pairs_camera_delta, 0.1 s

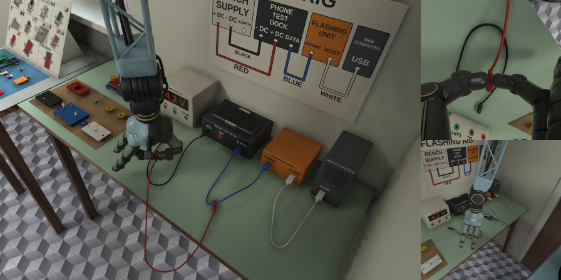R -155 50 849, -3 62 78, -100 1 -5, 4, tips 0 -16 158, 30 106 171, 0 12 160, -30 111 168. Camera 676, 3 -72 -69

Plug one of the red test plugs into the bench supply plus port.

position x=-26 y=-36 z=+34 rotation rx=-0.4 ry=+4.9 rz=+7.9 grip=-4 thumb thumb_x=+0 thumb_y=+13 thumb_z=-8 index index_x=+0 index_y=+5 index_z=-3 middle middle_x=+0 middle_y=-21 middle_z=-14 ring ring_x=+0 ring_y=-2 ring_z=+1
